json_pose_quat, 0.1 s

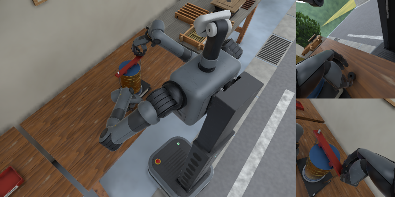R 539 -46 329, 0 -1 -100, 81 59 -1, 20, tips 16 28 123, 25 63 124, 6 65 125, -14 58 121. L 385 116 51, 0 -1 -100, 17 98 -1, 39, tips 17 -19 124, 26 -74 125, 6 -74 125, -15 -75 121. Base. Camera -255 582 1274, 43 -38 -82, -66 -75 0
{"right": {"position": [0.539, -0.046, 0.329], "rotation": [0.004, 0.454, 0.891, -0.006], "gripper": 0.020, "thumb": [0.016, 0.028, 0.123], "index": [0.025, 0.063, 0.124], "middle": [0.006, 0.065, 0.125], "ring": [-0.014, 0.058, 0.121]}, "left": {"position": [0.385, 0.116, 0.051], "rotation": [0.002, -0.087, -0.996, 0.004], "gripper": 0.039, "thumb": [0.017, -0.019, 0.124], "index": [0.026, -0.074, 0.125], "middle": [0.006, -0.074, 0.125], "ring": [-0.015, -0.075, 0.121]}, "base": [0.000, 0.000, 0.000]}

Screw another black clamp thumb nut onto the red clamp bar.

{"right": {"position": [0.538, -0.047, 0.329], "rotation": [0.003, 0.454, 0.891, -0.007], "gripper": 0.005, "thumb": [0.019, 0.050, 0.116], "index": [0.024, 0.050, 0.120], "middle": [0.006, 0.055, 0.121], "ring": [-0.013, 0.058, 0.121]}, "left": {"position": [0.385, 0.116, 0.050]}}
